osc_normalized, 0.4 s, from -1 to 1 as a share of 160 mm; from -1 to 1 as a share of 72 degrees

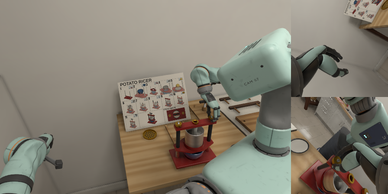R 349 -212 225, 0 0 -100, -96 27 0, 21, tips 13 22 104, 19 57 105, 3 56 105. L 521 442 271, 40 17 -90, -84 47 -28, 34, tips 12 -16 104, 18 -63 105, 4 -63 105. Base. Camera -83 376 745, 75 -44 -50, -54 -84 -7

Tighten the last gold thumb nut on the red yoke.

[-0.006, -0.002, 0.001, 0.000, 0.000, -0.037, 0.85, 0.000, 0.009, -0.005, -0.004, -0.007, -0.003, 0.001, -0.007, -0.002, 0.000, 0.000, 0.000, 0.000, 0.000, 0.000, 0.15, 0.000, 0.000, 0.000, 0.000, 0.000, 0.000, 0.000, 0.000, 0.000, 0.000, 0.000, 0.000]
